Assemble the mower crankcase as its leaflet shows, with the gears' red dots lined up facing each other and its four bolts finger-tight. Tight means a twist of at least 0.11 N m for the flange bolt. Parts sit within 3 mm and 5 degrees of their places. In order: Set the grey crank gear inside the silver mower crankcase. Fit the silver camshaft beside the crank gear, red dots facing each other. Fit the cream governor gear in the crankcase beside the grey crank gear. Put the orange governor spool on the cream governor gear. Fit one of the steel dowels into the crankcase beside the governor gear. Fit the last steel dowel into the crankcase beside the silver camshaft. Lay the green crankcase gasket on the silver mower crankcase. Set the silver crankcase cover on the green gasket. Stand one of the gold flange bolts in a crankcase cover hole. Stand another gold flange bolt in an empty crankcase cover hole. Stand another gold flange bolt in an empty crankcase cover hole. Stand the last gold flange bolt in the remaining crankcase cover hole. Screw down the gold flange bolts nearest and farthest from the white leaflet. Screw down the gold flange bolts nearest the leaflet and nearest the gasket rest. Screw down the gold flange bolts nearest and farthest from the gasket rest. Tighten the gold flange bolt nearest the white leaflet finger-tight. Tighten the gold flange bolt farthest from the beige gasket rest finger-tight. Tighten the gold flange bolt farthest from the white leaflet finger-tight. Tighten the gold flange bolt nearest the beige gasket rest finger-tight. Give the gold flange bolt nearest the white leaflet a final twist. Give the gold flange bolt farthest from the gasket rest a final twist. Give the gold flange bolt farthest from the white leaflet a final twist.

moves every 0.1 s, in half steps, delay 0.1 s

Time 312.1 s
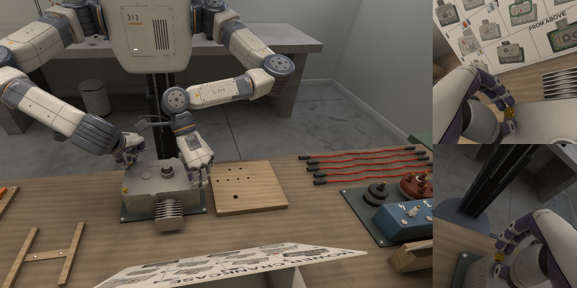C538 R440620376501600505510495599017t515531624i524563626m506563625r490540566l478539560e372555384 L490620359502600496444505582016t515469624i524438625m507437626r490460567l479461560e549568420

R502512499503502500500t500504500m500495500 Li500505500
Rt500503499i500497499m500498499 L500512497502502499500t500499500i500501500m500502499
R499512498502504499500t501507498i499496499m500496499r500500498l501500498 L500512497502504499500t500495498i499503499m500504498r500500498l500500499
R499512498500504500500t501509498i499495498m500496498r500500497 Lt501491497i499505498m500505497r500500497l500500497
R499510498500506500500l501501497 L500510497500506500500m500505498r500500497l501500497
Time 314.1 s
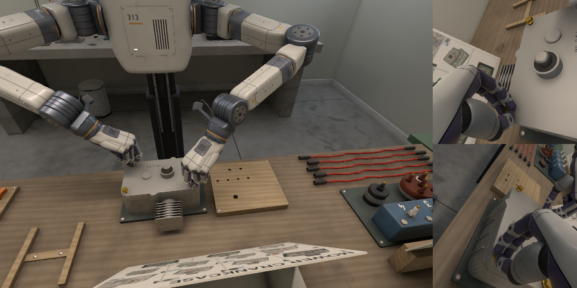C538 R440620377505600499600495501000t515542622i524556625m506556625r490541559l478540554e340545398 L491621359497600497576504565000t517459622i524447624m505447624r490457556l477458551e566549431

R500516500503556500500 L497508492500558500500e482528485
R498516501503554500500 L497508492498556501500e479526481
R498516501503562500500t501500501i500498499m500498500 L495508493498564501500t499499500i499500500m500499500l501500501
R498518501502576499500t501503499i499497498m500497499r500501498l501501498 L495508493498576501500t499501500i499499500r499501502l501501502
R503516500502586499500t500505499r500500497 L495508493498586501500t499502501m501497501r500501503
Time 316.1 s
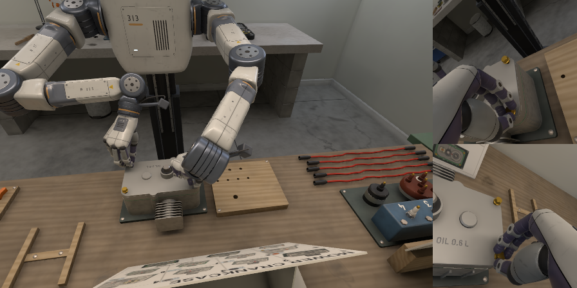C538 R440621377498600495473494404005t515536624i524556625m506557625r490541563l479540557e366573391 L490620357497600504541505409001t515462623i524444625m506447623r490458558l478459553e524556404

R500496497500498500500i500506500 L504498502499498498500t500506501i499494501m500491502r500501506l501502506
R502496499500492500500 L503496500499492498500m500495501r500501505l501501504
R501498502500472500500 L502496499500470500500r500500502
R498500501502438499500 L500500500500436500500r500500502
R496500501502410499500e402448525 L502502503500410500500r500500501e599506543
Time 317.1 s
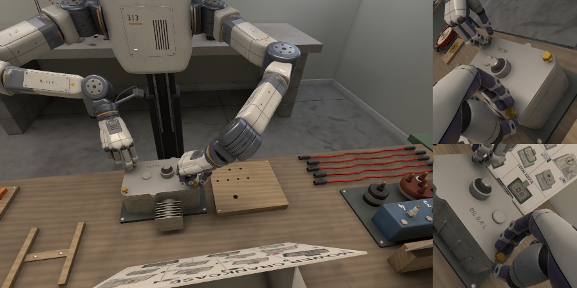C538 R440620377501600496561496421017t515531624i524563625m507563625r490540566l478539560e342558398 L491620358496600501598504479017t515469624i523437626m506437625r490460566l479461560e552557419

R498500497500422497500e492428496 L498498501500422503500
R499500496502430499500 L498500501498430501500e539460531
R501498494500438497500 L500500500498438501500
R499498496502446499500 L500500500500444500500
R499498496500448500500e508510494 L500500503500446500500
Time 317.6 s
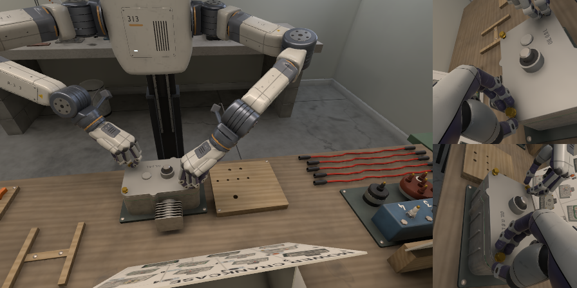C538 R440620377505600499598495481017t515531624i524563625m507563625r490540566l478539560e340541397 L491620358496600498587505549017t515469624i523437626m506437625r490460566l479461560e565548429

R500500497500446500500e504546499 L498500504500448500500e508470504
R500502500502444499500e506564501 L495500503500448500500e509508509
R500502500500444497500 L497504502500444500500e506546513
R502500499500442500500 L500502497500440500500e507566517
R502500499500428500500 L502500499500426500500e492572506
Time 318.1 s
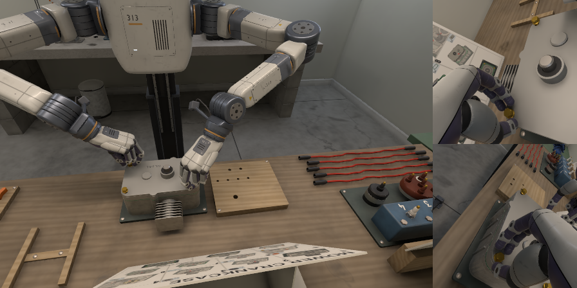C538 R439620376506600501596494528017t515531624i524563625m507563625r490540566l478539560e343552396 L490620359498600496556504583017t515469624i523437626m506437625r490460566l479461560e567551432

R503500498500412500500 L500500497500410500500
R502500496500402500500 L498498497497402500500
R500502497500396500500 L496500498499398498500e445540453
R500502497500394500500 L496500498499394498500
R503502498500400503500e599494467 L496500498499398498500e419522437
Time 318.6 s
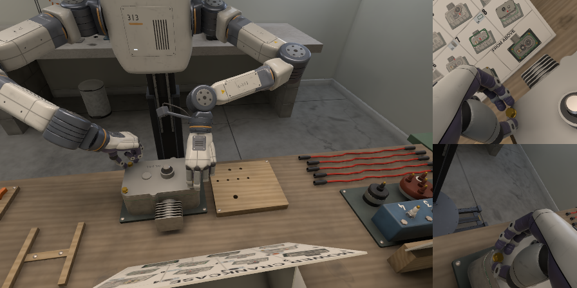C538 R440620376504600505547494588017t515531624i524563625m507563625r490540566l478539560e363556387 L491620359500600495479505598017t515469624i523437626m506437625r490460566l479461560e556564424

R502502499500434503500 L497502500500432497500
R500502500500470503500 L498502501
R497508500 L500508503
R500512500 L498512501
L500512500
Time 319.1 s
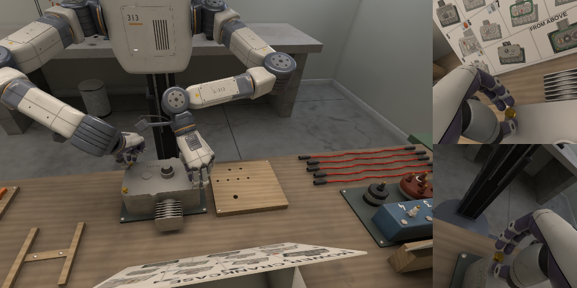C538 R440620376501600506510494599017t515531624i524563625m507563625r490540566l478539560e372555384 L490620359503600495444505582017t515469624i523437626m506437625r490460566l478461560e549566419

R499512498
hold
hold
hold
hold
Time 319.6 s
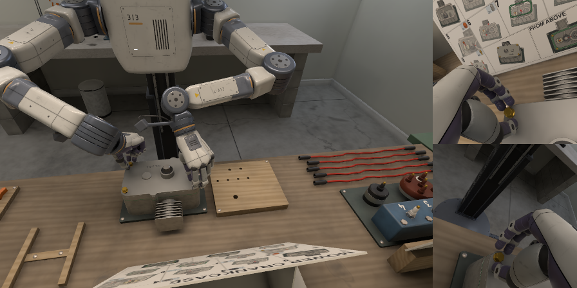C538 R440620376501600505510495599017t515531624i524563625m507563625r490540566l478539560e372555384 L490620359503600495444505582017t515469624i523437626m506437625r490460566l478461560e549566419

hold
hold
hold
hold
hold
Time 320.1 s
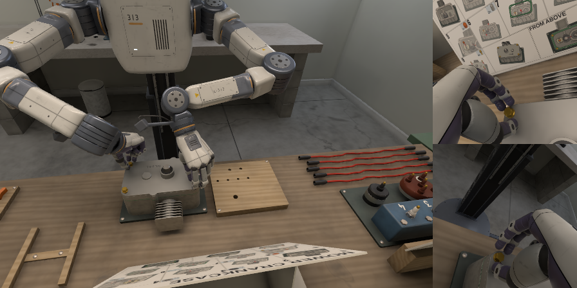C538 R440620376501600505510495599018t515531624i524563625m507563625r490540566l478539560e372555384 L490620359503600495444505582017t515469624i523437626m506437625r490460566l478461560e549566419

hold
hold
hold
hold
hold
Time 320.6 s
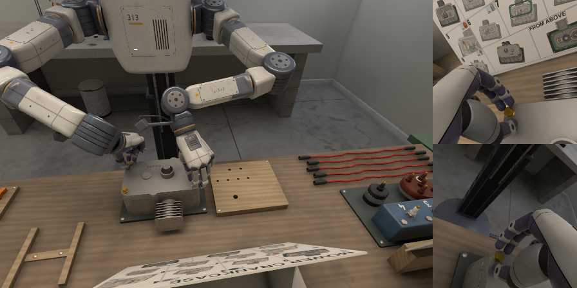C538 R440620376501600505510495599018t515531624i524563625m507563625r490540566l478539560e372555384 L490620359503600495444505582017t515469624i523437626m506437625r490460566l478461560e549566419

hold
hold
hold
hold
hold
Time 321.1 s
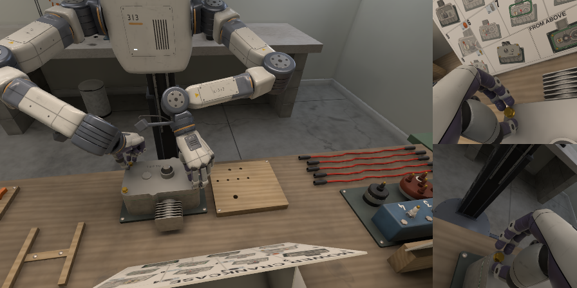C538 R440620376501600505510495599017t515531624i524563625m507563625r490540566l478539560e372555384 L490620359503600495444505582017t515469624i523437626m506437625r490460566l478461560e549566419

hold
hold
hold
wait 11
R499496498t500499500i500501500m500501500
R495480493
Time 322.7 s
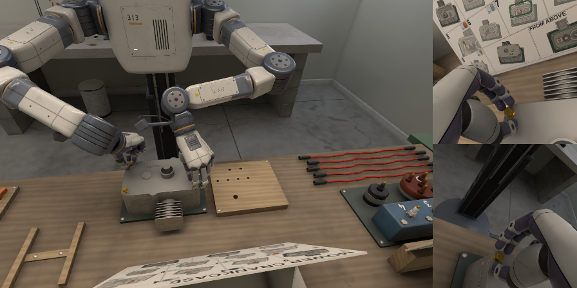C538 R440620376501600505510495599018t515530624i524563625m507563625r490540566l478539560e372555384 L490620359503600495444505582017t515469624i523437626m506437625r490460566l478461560e549566419

R484468477
R473466458
R475476437e511482495
R490486424e531482493
R513494420 Le499498498
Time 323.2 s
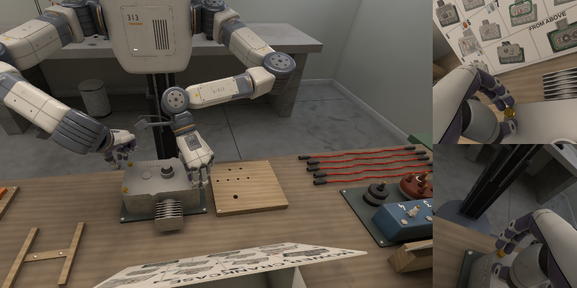C538 R435613367501600506510494599019t515530624i524564625m507564625r490540566l478539560e374551383 L490620359503600496444505582017t515469624i523437626m506437625r490460566l478461560e549566419

R529500423
R543504436
R546508448
R534506469
hold
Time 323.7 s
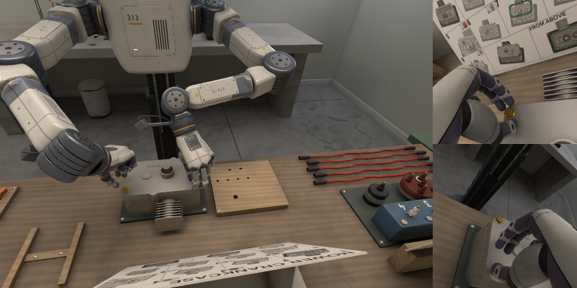C538 R443613351501600506510494599019t515530624i524564625m507564625r490540566l478539560e394552382 L490620359503600496444505582017t515469624i523437626m506437625r490460566l478461560e549565419

hold
hold
R500502497
R502504496
R503516498
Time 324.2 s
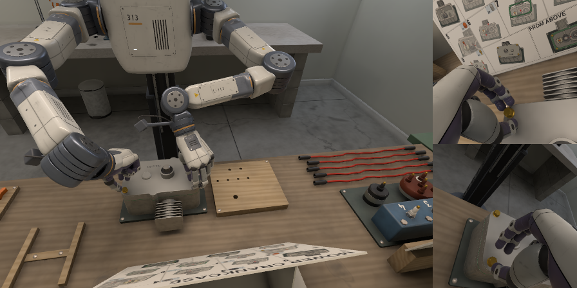C538 R444613351501600506510494599019t515530624i524564625m507564625r490540566l478539560e395552382 L490620359503600496444505582017t515469624i523437626m506437625r490460566l478461560e549565419

R502530499
R502532499
R500528497
R500522497
R499518498
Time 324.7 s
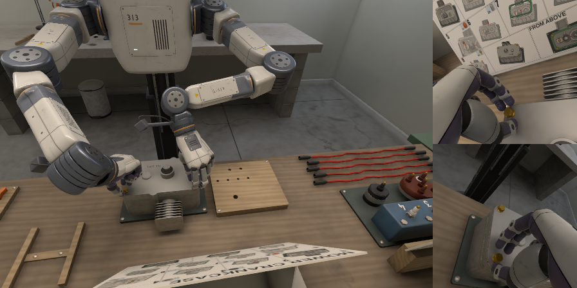C538 R444620351501600506510494599019t515530624i524564625m507564625r490540566l478539560e397556383 L490620359503600496444505582017t515469624i523437626m506437625r490460566l478461560e549565419

R500512497
R500506497
hold
R500506497
hold
hold
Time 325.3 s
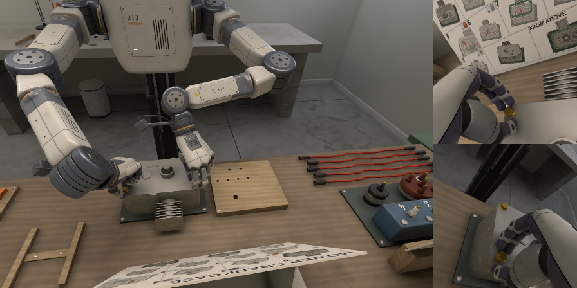C538 R444621351501600506510494599019t515530624i524564625m507564625r490540566l478539560e397557383 L490620359503600496444505582017t515469624i523437626m506437625r490460566l478461560e549565419

Rt500505500i500495500m500496500 Lt500496500i500506500m500505500
R500506497499502498500
Ri500495500m500496500 L502512496500502500500t500496500m500505500
R499506496500504500500t500504500i500495500m500496500 L500512497500504500500t500496500m500503500
Rt500503499i499499500m499499500l501500499 L502510499502504499500t500498499i500503499m500502499r500500499
R500508497500504500500t501508498i499497499m499497499r500500498l501501498 L502510499502506499500t501494498i499505498m500504498r500500497l501499498
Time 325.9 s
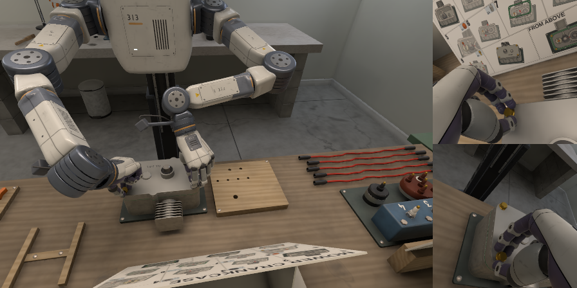C538 R444621351501600505512494599009t515534624i524558625m507559625r490540566l478539560e396556383 L490620359502600495445505583007t515464624i524443626m506442625r490460566l478461560e550565419

R502508499500506500500t501509497i499496498m499496498r500500497l501501497 L503510498502508499500t501493498m500504498
R502506499500510500500 L502510499502510499500r500500497l501500497
R501508502500518500500i499497499m500498499r500500497l501500497 L502508499500518500500r500500497l501500498
R500510500500530500500r500500497 L503508498500530500500r500500497l500500498
R500510500500556500500l500500498e432502501 L505508497500556500500i500503500r500500497l500500498e545480529
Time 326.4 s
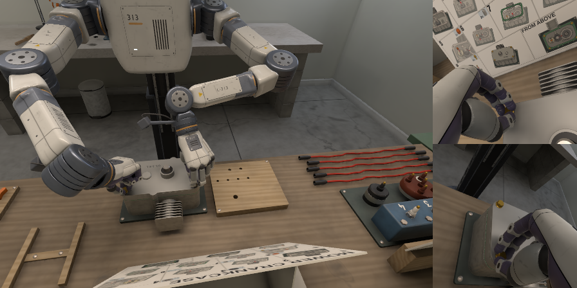C538 R444620350502600504525495597001t516539623i523555624m505556623r491540562l479540556e391557383 L490621359502600495457505590000t516460622i523446624m506446624r490460561l479460556e553564421

R501510502502582499500r500500497l500500498e400502507 L505508497502582499500i500502500r500500497l500500498e559470542
R500510503502596499500r499500497l500500498e381504515 L505508497502596499500i499503499l501499498e561468548
R500510503502598499500l500501498e380506523 L505510497500598500500i499501499m500501500r500499497l501499498e551464545
R500510503502592499500r500501498l500501498e395498525 L505508497500592500500i499502499l500499498
R502512503502584499500r500501498 L504510495500586500500i499500500l500499498e522452514
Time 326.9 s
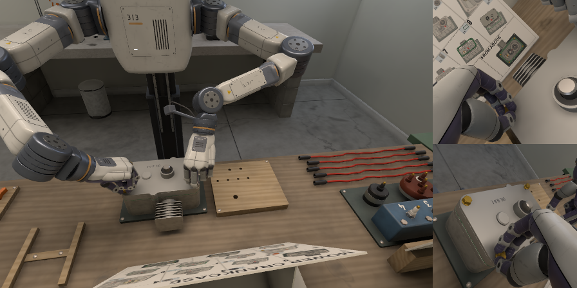C538 R443620351504600502585496552001t515539622i523555624m505556623r490540558l478541553e365556386 L491621360499600496531504595000t517459622i524447624m505447624r491459557l478459553e566555431

R504512502502574499500l500501498 L500508493501576502500m501500500r499499499e505452497
R504512502500568497500r499501499 L501508492498568501500l500499499e500458493
R503512500502562499500 L501508492498560501500r499499499e492484489
R503512500502560499500r500502499 L501508492498558501500r500498499
R503510500500554500500e485458503 L499508491498554501500
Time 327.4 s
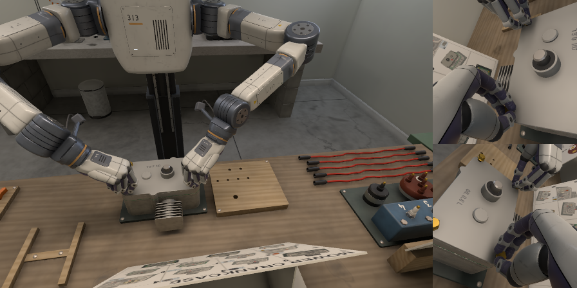C538 R443620351505600499600495496001t516539622i523555624m505556623r490541557l477542551e352550391 L491621359497600498578504562000t517459622i523447624m506448624r490458556l477458551e566548430

R503512500500550500500e493450500 L498508494498552501500e489548495
R504512499500546500500e505446497 L498508494498550501500e485552493
R503512500502546499500e507458495 L499508496498548501500e482540488
R503510500502548499500r499501500e500488500 L499508496500548500500i500504500e476532483
R503510500503548500500e489530505 L498508497500550500500e470524475
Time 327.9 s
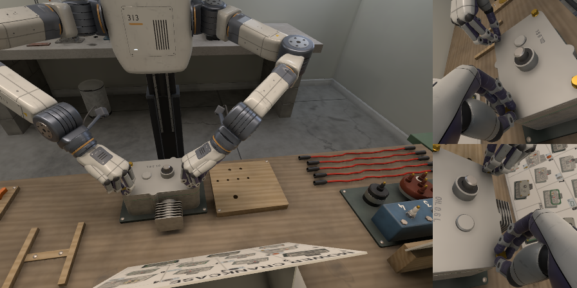C538 R444620351505600497589494455001t516540622i523555624m505556623r490543556l477542551e350539391 L491621359495600499597505524000t516460622i523446625m506447624r490457556l477458551e562557428

R504510499501552502500e487562509 L497508495500552500500i499504499e466518473
R503510498500556500500e490574510 L497508495500556500500i499500499e458512464
R502510496500570500500e507570503 L497508495500570500500t499499500i499498500m500499501r500501501e440508449
R502508496500588500500e529558492 L498508497500588500500i500501500l501501501
R504508495500598500500e555550481 L497508495502598499500t499497500i500499500r500501502
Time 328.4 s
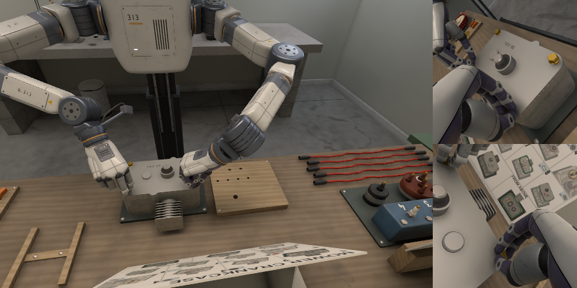C538 R444621352503600496552495415000t517541622i523555624m505556623r490543556l477541551e350554392 L491621358495600501595506468000t517460623i523447625m506448623r490457556l478458551e550560417

R504508495498602501500e575542474 L498508497500600497500i500502499m501500500r499500501
R502508496500602503500e588538472 L496508498500602497500t499498500i499500500m501499501e387488443
R500508497500598503500e592534477 L499508498500596497500t500499500i500499500m501498501r500500501l501500501e393486453
R500506497501568502500 L499508498502566499500t499500500i500498501r500501502
Rt499502500 L499508498502528499500i500501500m500499501r500501503l501501502
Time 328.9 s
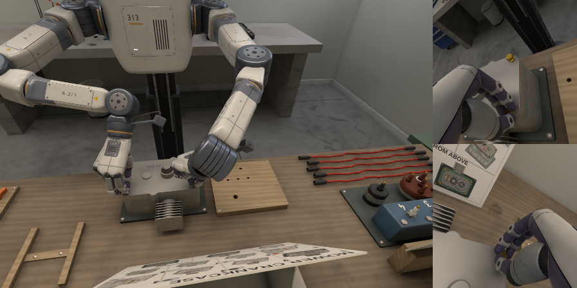C538 R445621352499600495476495403000t517541622i523555624m505556623r490543556l477541551e369562386 L491621358497600504544505410001t516462624i524446625m506446624r490458559l478459553e526557405

Lt499500500r500501503l501501503
hold
L502508499500500497500i500499500m500498500r500500502l501500502
Rt499499501i500501501m501501501 Lt501500500i500497500r500500502l500500502
Rt499498501r500499501l501500501
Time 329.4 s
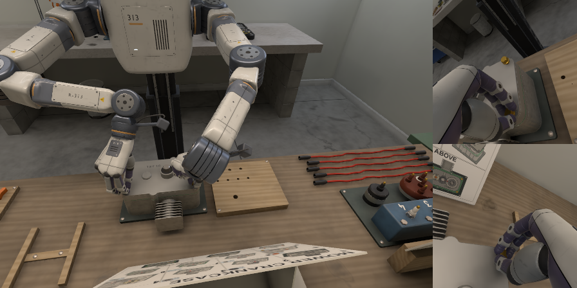C538 R445621352499600495474495404000t516541623i523555624m505556623r490543556l477541551e370562386 L491621358497600504542505409003t515463624i524446625m506444625r490459562l479460557e525557404

Rl501500502 Li500498500r500500501
R498504494t500497500i500503500m501503500r500498504l501499504 L500504497t500502500i500497500m500498500r500500502l500501501
R498502494t499494501i500506501m501505501r500497507l501499504 L500500497t500504500i500494500m500495500l501501502
R498500494t499492501i500507501m500506501r500498508l501499505 L500498497t500504500i500494500m500494500r500501502
R499498498500498500500t499494501l501499504 L502494499500498500500m500495501
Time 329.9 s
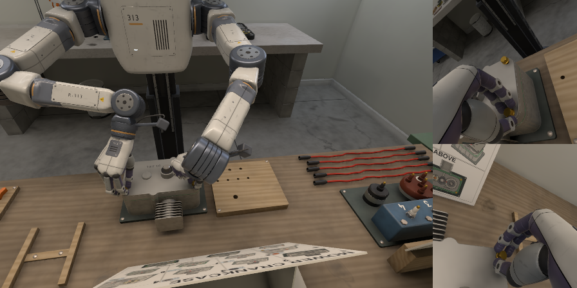C538 R444620351498600495473495404011t515534624i524560625m506561625r490540563l478540556e370562386 L491621358498600505542505409013t515467624i524440625m506439624r490459565l479461559e525557404

R500498500500492500500l501499504 L502494499500494500500t500502500
R500498500500474500500 L500496500500476500500
R500500500500442500500 L500500500500440500500
R498500501500412500500e419470520 L503502500500410500500e599506543
R497500502500398500500 L504500502500398500500
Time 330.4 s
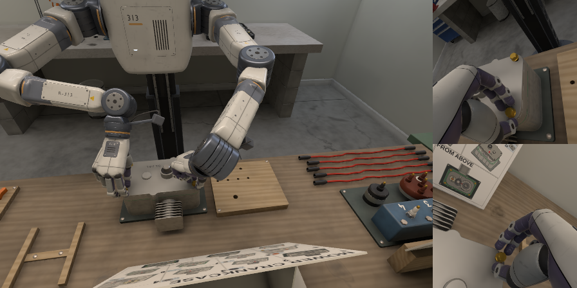C538 R444620351500600495509495401017t515531624i524562626m506563625r490540566l478539560e360559388 L491620358497600504571505430017t515469624i524438625m506437625r490460566l479461559e536558409

R497500502499396498500e424458527 L502498503498398501500
R497502500500398497500 L500498503498398501500
R496502498500404497500e468446510 L500498503500404503500
R498500497500422497500 L501500502500420503500
R499500496500438497500 L502500499498436501500e546480538
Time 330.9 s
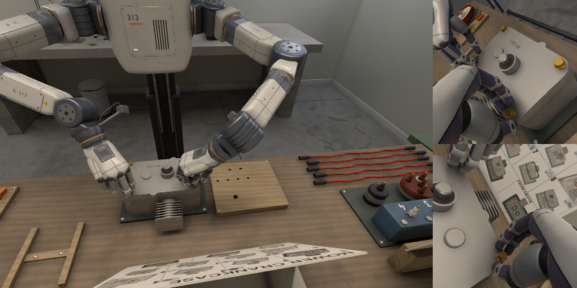C538 R444620352503600497580495440016t515531624i524562626m506563625r490540566l478539560e348547392 L491620359495600500600504505017t515469624i524438625m506437625r490460566l479461559e558557424

R499500496502444499500 L499500498498444501500
R499500496500446500500 L498498501498446501500e529468524
R500500497499444498500e503530500 L498500501498444501500
R502500499499442498500e505566504 L500500500500444500500
R500500500502442499500e512576504 L500502503500444500500
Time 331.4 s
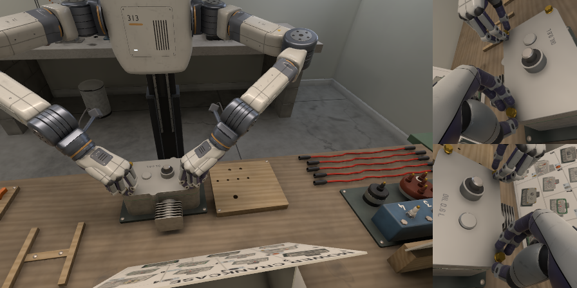C538 R444620351505600499599495484017t515531624i524562626m506563625r490540566l479539560e349550392 L491620358496600497585505552017t515469624i524438625m506437625r490460566l479461559e565549430

R499500498502442499500 L497500502500442500500e506476505
R499500498500442500500 L497502502501444502500e507514510
R502500499499442498500 L498500501501442502500e509544516
R502502499500436500500 L501502502500436500500e500572514
R500500497498424501500 L502500499499422498500
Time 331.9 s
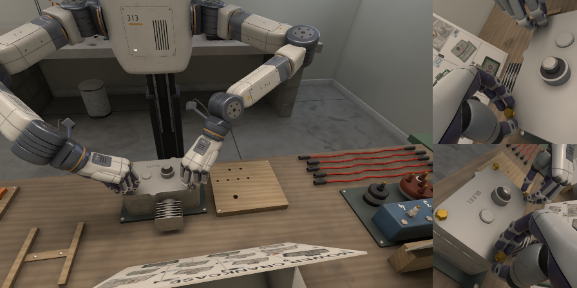C538 R444620351506600502593494535017t515531624i524562626m506563625r490540566l479539560e359559389 L491620359497600496549504587017t515469624i524438625m506437625r490460566l479461559e567553432

R502500496498410501500 L499500498499408498500
R503502498500400500500 L497498495497400500500
R503502498501396502500e631484474 L495500496499396498500
R502502499500396503500 L498502497500396500500
R502498496498404501500 L497500500500404500500e425520442
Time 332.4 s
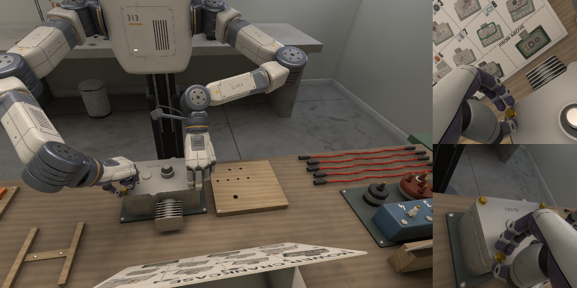C538 R444620350503600505535494593017t515531624i524562626m506563625r490540566l479539560e387558383 L490620358501600495467505594017t515469624i524438625m506437625r490460566l479461559e556566424

R500500500500440503500 L498502501500438497500
R499502498 L498502501
R497508500 L500510503
R500510500498500501500 L500512500
hold
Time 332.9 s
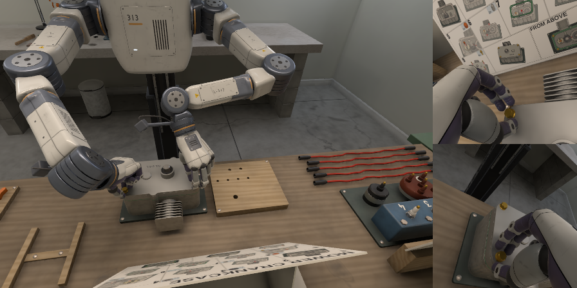C538 R444621351501600506510494599017t515531624i524562626m506563625r490540566l478539560e396558383 L490620359503600495443506582017t515469624i524438625m506437625r490460566l479461559e549567419

hold
hold
hold
hold
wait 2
Rt500506500i500494500m500496500 Lt500496500i500504500m500505500
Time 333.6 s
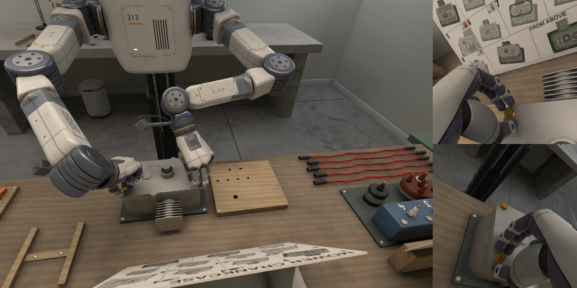C538 R444621351501600506510494599017t515531624i524563626m506563625r490540566l478539560e396558383 L490620359503600495443505582017t515469624i524438625m506437625r490460566l479461559e549567419

R499506496500502500500 L502510499502502499500
Rm500496500 Lt500496500i500504500m500505499
R500508497500502500500t500504499i499497499m500499500 L503510498502504499500t500496500i500503500m500503499
R502508499500504500500t501508498i499496499m500497499r500500498l501500498 L503510498500504500500t500499500i499500500m500501500
R502508499500506500500t501510497i499495498m500496498r500500497 L502510499500506500500t500495499i499502499m500503499r500499499l500500499
